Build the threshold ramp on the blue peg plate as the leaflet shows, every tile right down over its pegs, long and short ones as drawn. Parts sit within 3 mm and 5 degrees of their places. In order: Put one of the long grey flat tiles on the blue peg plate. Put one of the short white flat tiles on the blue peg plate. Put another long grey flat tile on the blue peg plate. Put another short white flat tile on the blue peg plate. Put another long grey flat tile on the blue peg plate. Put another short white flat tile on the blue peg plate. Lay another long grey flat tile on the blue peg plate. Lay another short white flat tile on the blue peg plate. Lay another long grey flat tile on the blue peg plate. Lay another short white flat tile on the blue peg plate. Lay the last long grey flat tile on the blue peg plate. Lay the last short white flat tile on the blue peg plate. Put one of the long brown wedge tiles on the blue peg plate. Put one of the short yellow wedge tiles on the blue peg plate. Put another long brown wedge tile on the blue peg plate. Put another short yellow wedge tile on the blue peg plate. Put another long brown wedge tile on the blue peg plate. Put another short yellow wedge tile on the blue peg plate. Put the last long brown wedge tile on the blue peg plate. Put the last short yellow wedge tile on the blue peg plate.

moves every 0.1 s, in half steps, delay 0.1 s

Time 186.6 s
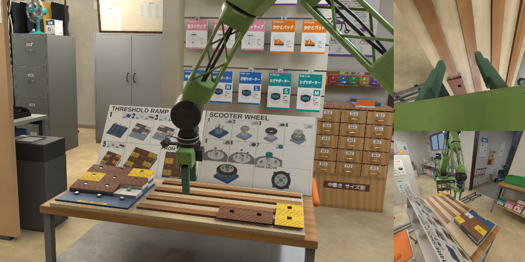C511 R503599538505598521523479595066e554439494

R599500464
R599500464
R599500464
R599500464
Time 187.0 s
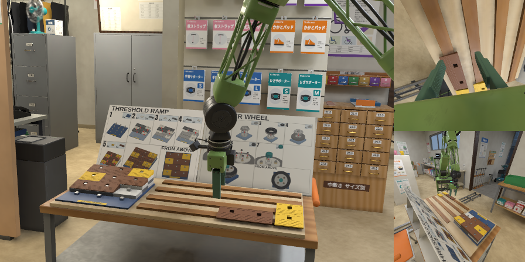C511 R525599529505598521523479595066e562431492

R598500462
R595500465
R586500470
R576502473
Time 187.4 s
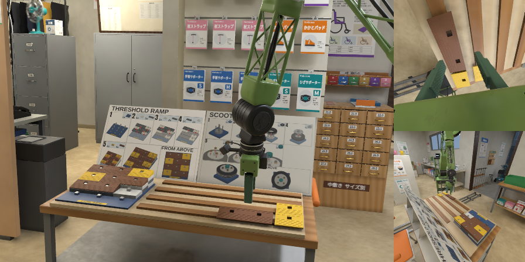C511 R546599522505598521523479595066e570426491

R564506474
R553512480
R544516485
R543518486
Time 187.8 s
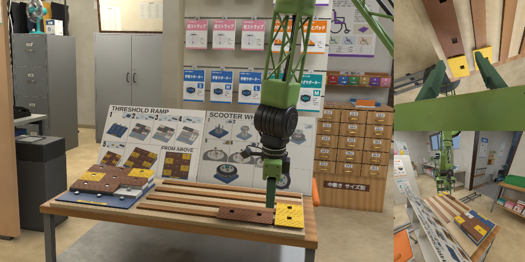C511 R558601517505598521523479595066e572425493

R536524487
R524534491
R513534494
R506524498
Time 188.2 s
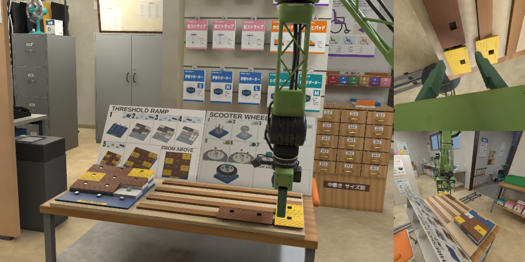C511 R564607515505598520523479595066e568430497

R500512500
hold
hold
hold
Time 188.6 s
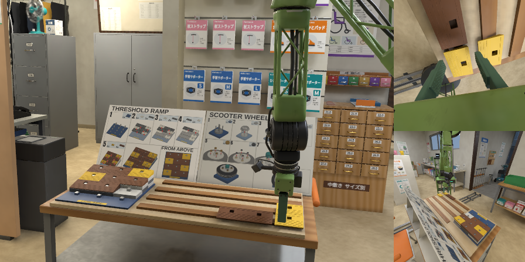C511 R564609515505598521523479595066e566431498

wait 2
R500510500
R500520500
R500524500
R502520499
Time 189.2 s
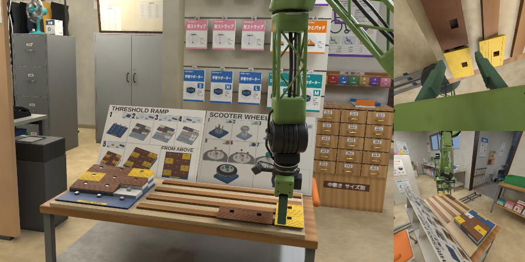C511 R564612515505598520523479595066e563435500

R500516500
hold
hold
R500500500498500501460
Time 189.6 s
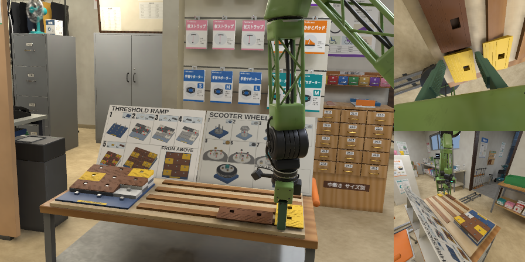C511 R564614515505598521523479595066e561437501

R500500500498500501460
R500500500500500500460
R500500500500500500460
R500500500500500500490
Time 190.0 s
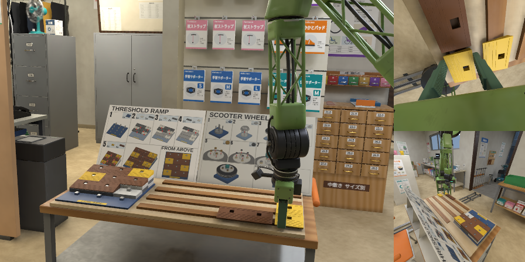C511 R564614515505598520523479595057e562437502

R500500500500500500490
R500498500500500500490
R500482500
R500466500
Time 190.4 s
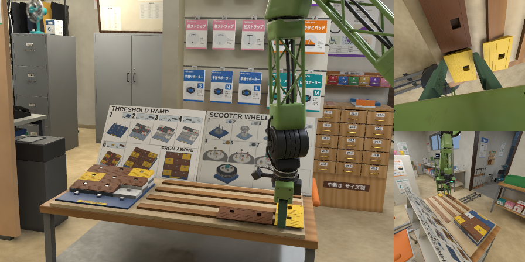C511 R564614515505598520523480595056e563435501

R493460503
R483462508
R479464506
R468472511
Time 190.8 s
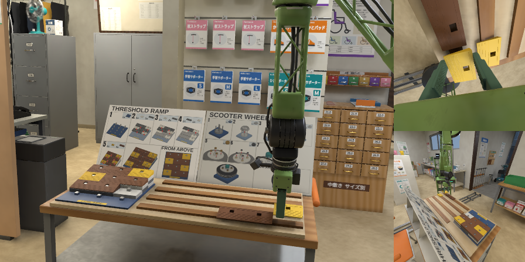C511 R562605516505598520523480595056e570427495

R455486518
R449494520
R446494523
R438494524
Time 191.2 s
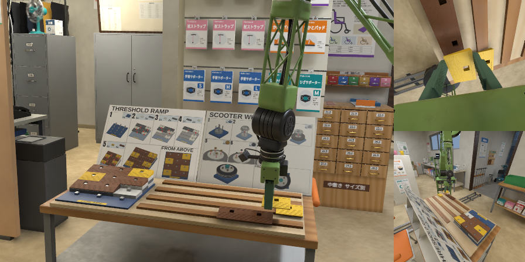C511 R552602520505598520523480595056e569427493

R430498528
R421500530
R412500535
R406498537
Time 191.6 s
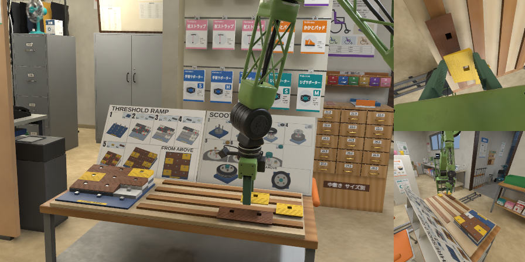C511 R535602526505598520523480595056e564431493

R403500539
R403500539
R405500538
R404500536
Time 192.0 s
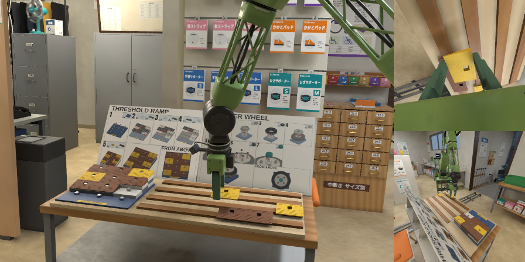C511 R514601535505598520523480595056e556438495

R402500538
R405500538
R406500540
R405500538
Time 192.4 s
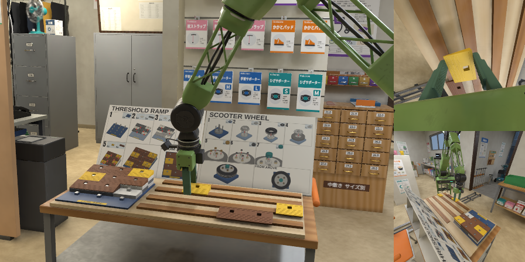C511 R493601543505598519523480595056e547447497

R404500536
R404500536
R405502538
R405500538
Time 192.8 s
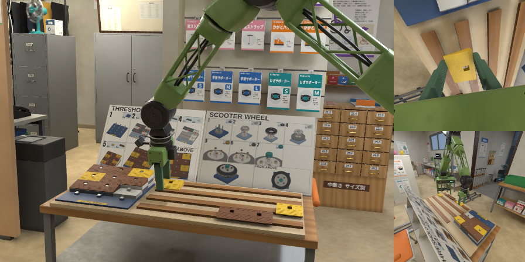C511 R471601551505598519523480595056e538459500

R403500539
R406502540
R412502537
R429508529
